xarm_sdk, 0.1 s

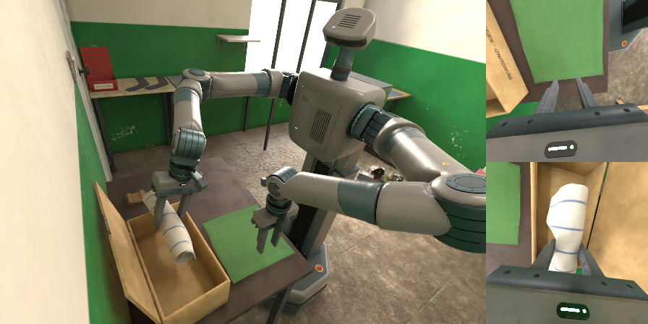R 732 55 176, 28 0 -96, 96 1 28, 55. L 479 227 102, 0 0 -100, -100 6 0, 45. Base. Camera 850 526 739, -50 -65 -58, -83 55 10
right.set_servo_cartesian([732.0, 54.6, 176.3, 163.5, 0.1, 90.7])
right.set_gripper_position(366)
left.set_servo_cartesian([479.1, 227.0, 102.0, 179.9, 0.1, -93.4])
left.set_gripper_position(296)
base.move(0.0, 0.0, 0.0)

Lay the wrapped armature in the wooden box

right.set_servo_cartesian([744.3, 96.4, 158.0, 162.7, -0.2, 91.1])
right.set_gripper_position(298)
left.set_servo_cartesian([478.6, 227.1, 102.2, 180.0, 0.1, -93.4])
base.move(-0.1, 0.0, 0.0)
